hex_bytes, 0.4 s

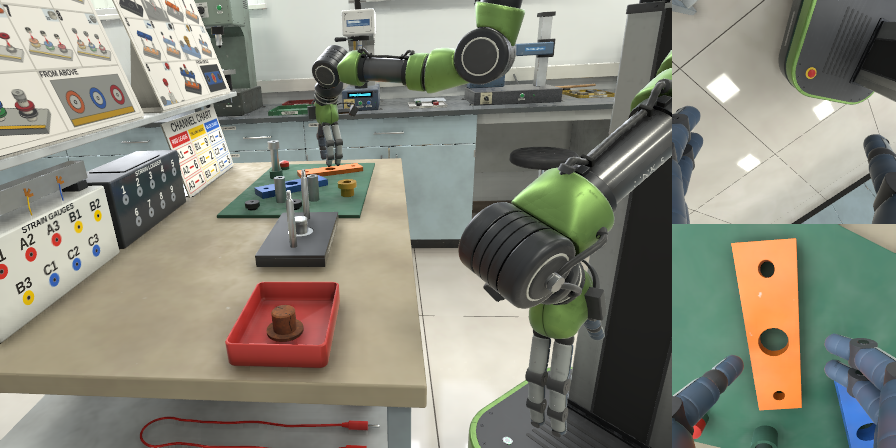R -34 259 1179, 0 100 -1, 32 -1 -95, 65, tips 0 -42 145, 12 41 147, -12 41 146. L 263 373 446, 29 95 10, 68 -28 68, 126, tips 0 75 145, 12 -74 147, -12 -74 147. Base. Camera 1114, -2 36 93, 100 5 0

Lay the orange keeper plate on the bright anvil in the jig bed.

8177D083B80880A8197A4800800800800800800800800800800800800800800800000800800800800800800800800800800800800
